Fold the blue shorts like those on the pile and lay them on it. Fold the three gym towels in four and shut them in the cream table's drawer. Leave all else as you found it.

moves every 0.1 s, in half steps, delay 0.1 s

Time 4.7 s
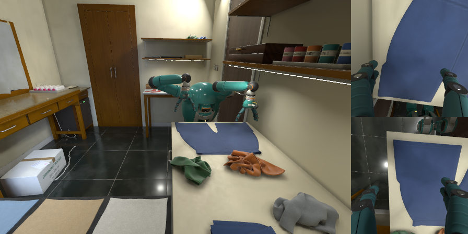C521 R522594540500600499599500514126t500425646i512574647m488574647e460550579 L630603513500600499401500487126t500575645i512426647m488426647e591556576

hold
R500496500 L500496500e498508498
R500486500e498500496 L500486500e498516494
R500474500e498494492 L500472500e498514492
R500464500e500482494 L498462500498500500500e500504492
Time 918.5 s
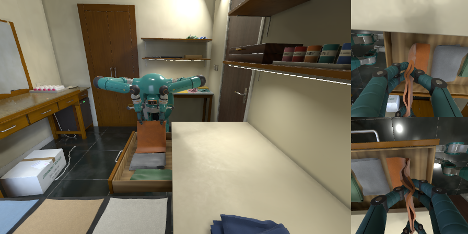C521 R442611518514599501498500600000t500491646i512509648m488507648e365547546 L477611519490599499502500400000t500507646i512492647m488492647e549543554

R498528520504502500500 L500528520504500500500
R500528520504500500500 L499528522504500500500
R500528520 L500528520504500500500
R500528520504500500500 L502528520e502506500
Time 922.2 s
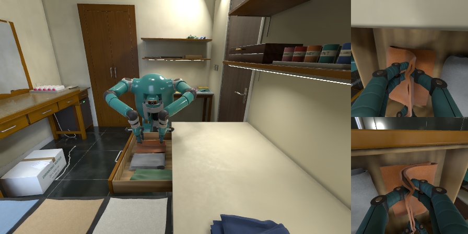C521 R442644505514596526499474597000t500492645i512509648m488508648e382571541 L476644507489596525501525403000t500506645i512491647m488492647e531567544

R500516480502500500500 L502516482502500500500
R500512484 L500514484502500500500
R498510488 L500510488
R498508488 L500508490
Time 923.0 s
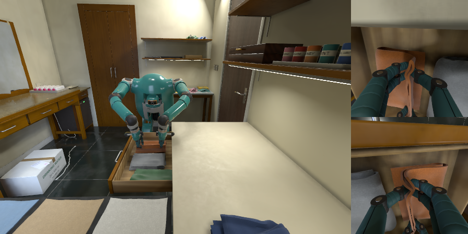C521 R442650498514595527498472596000t500492645i512509648m488508648e391576541 L477650500489596527501528404000t500506645i512491647m488492647e523572543

R500502498
hold
hold
R500500500t500529482i500475486m500475486 L500500502t500471482i500524487
R500498502t500519489i500483491m500484491 L500498504t500481488i500515491m500514492
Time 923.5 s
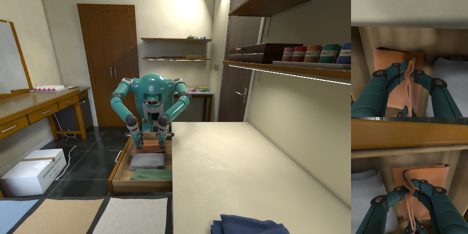C521 R442650498514595527498473596000t500492645i512509648m488508648e392576541 L476650499489596527501528404000t500506645i512491647m488492647e522573543

Rt500499497i500501497m500502497 L500498504t500502497i500498497m500497498
R500498502t500485500i500513499m500514499 L500498504t500517500i500486499m500486500
R500498504t500482501i500515499m500516499 Lt500520501i500485500m500484501
Rt500483501i500515500m500515499 Lt500518501i500485501m500485501
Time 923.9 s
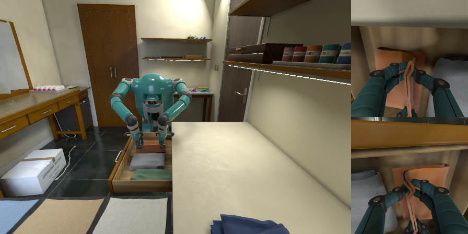C521 R442650498514595527499473596006t500489644i512512646m488512646e391576541 L476650500489596527501527404006t500511644i512488646m488488646e523573543

Rt500493500i500507500m500507500 Lt500507500i500494500m500493500
Rt500499500i500502500m500502500 Lt500501500m500499500
Ri500499500 Li500501500
hold
Lt500499500
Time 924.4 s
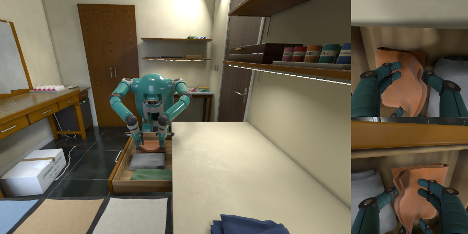C521 R442650498514595527499473596033t500475645i512524646m488524646e391576541 L476650500489596527501528404033t500526645i512476646m488476647e524572543

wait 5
R502500500
hold
hold
hold
R500498492 L500496492498500500500
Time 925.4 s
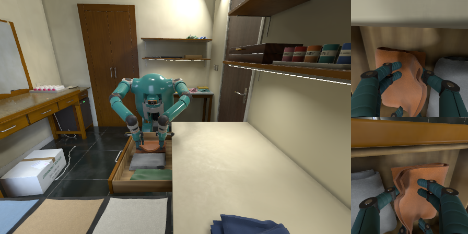C521 R442650498514595527499473596032t500475645i512524646m488524646e391576541 L476650500489596527501528404032t500525645i512476646m488476647e524572543

R500496484496500500500 L500494482496500500500
R500494480 L501494478496500500500
R498494480496500500500 L500496480496500500500
R500496482494500500500 L500496480494500500500e488492498
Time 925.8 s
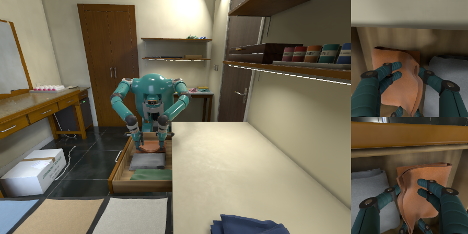C521 R442649495514596526499474597032t500475645i512524646m488524646e393576541 L477649497489596525501525403032t500525645i512476646m488476647e522572543

R502494480494500500500 L500496480494500500500
R501490478492500500500 L501490478492500500500
R501484478488500500500e492480496 L501484478488500500500
R501480478486500500500 L501478478486500500500
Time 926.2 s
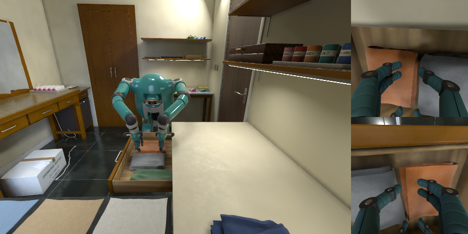C521 R442647490514597520499480598032t500475645i512524646m488524646e396575541 L477647492489597520501520402032t500525645i512476646m488476647e520571543

R501478478484500500500 L500476480486500500500
R500464486482500500500 L500464488482500500500
R498448496482500500500 L500448494480500500500
R498438500480500500500 L500438498480500500500e542444509
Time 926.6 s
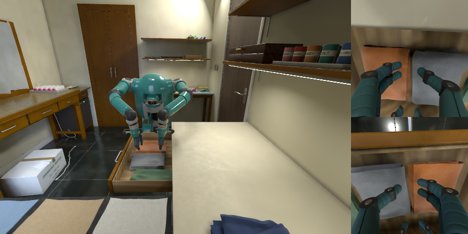C521 R442642487514599510498490600032t500475645i512524646m488524646e391569540 L477642488490599509501510400032t500525645i512476646m488476647e524566543

R500438502480500500500 L500438502480500500500
R500438508480500500500 L502440510480500500500
R500440518482500500500e456448509 L500440516482500500500
R500440520482500500500e458446513 L500440520482500500500
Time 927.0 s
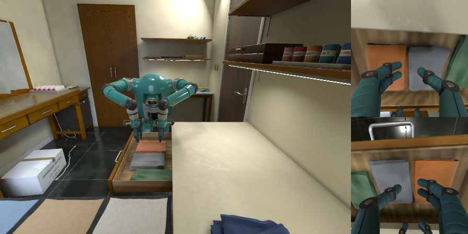C521 R442628487514599494498506600032t500475645i512524646m488524646e380559541 L477628489490599494501494400032t500525645i512476646m488476647e534555545

R500440520482500500500 L499440522482500500500
R500440520484500500500 L500440520484500502500
R500444520484500500500 L500444518484500502500
R500466512490500500500 L500466512490500500500
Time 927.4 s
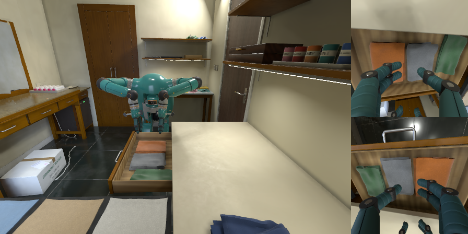C521 R442613492514597479499521598032t500475645i512524646m488524646e372549544 L477613493489597478502479402032t500525645i512476646m488476647e541545549

R500488504
hold
hold
L500500500
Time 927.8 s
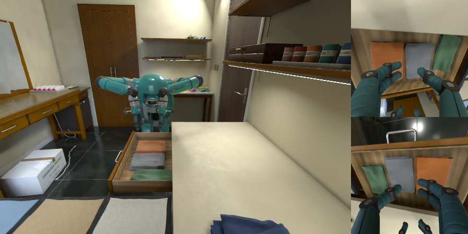C521 R442611493514596476499524597032t500475645i512524646m488524646e369546545 L477611494490596476502476403032t500525645i512476646m488476647e543542551

hold
hold
hold
L500500502
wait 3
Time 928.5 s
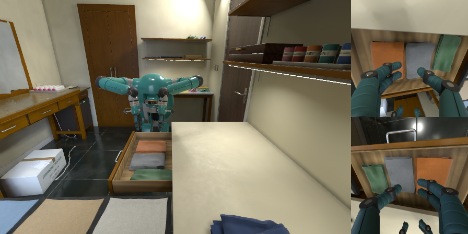C521 R442611493514596476499524597032t500475645i512524646m488524646e370546545 L477611495490596476502476403032t500525645i512476646m488476647e543542551

R480500504494500494500t500505500i500496500m500496500 L508496502498500500500
R462500507490500488500 L514492506496500500500e512488508
R452502511488500486500t500505500i500496500m500496500 L514490508e518488512
R454502511486500488500t500505500i500496500m500496500 L514490508496500502500e520490512
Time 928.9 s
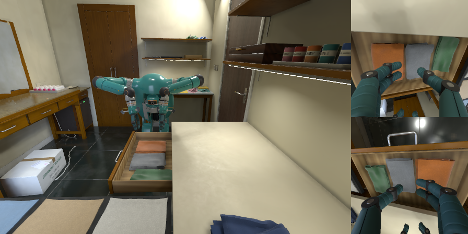C521 R437611494520594472500529596025t500479645i512521646m488521646e363546547 L479609495490596474501474403032t500525645i512476646m488476647e545541552

R452506509484500486500t500505500i500496500m500496500 L520488510494502502500
R448510509484498486500t500505500i500496500m500496500e427502544 L528484515494500500500
R446510509482496486500t500505500i500496500m500496500 L530482517494500500500
R448510509482496484500t500505500i500496500m500496500 L530480517492502502500
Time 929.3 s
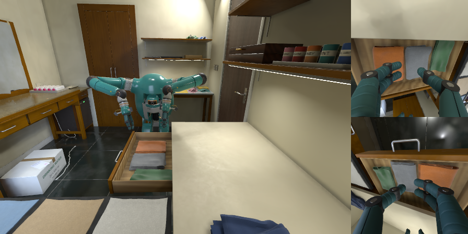C521 R426612495529587461503540592015t500484645i512517646m488517646e348547555 L483607498489595470501470405032t500525645i512476646m488476647e551539556

R450518509480494484500t500505500i500496500m500496500 L532478517490502502500
R454524509478494486500t500505500i500496500m500496500 L534480519492500502500
R454526511480492486500t500505500i500496500m500496500 L536478519492500502500
R454528509480492486500t500505500i500496500m500496500 L536478519490500502500
